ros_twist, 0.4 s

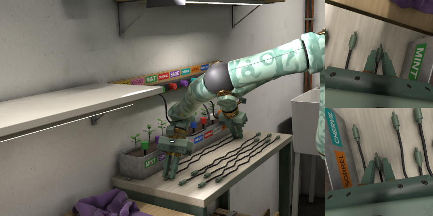R 550 -237 875, -2 -46 -89, -100 4 0, 20. L 544 306 876, -2 45 -89, 100 4 0, 17. Base. Camera -202 1384 1362, 57 -80 -20, -82 -57 -4

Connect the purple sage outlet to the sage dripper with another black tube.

right_twist: {linear: {x: -0.001, y: -0.001, z: 0.000}, angular: {x: 0.00, y: -0.01, z: 0.00}}
right_gripper: {position: 0.000}
left_twist: {linear: {x: 0.000, y: 0.000, z: -0.001}, angular: {x: 0.00, y: 0.00, z: 0.00}}
left_gripper: {position: 0.000}
cmd_vel: {linear: {x: 0.000, y: 0.000}, angular: {z: 0.000}}
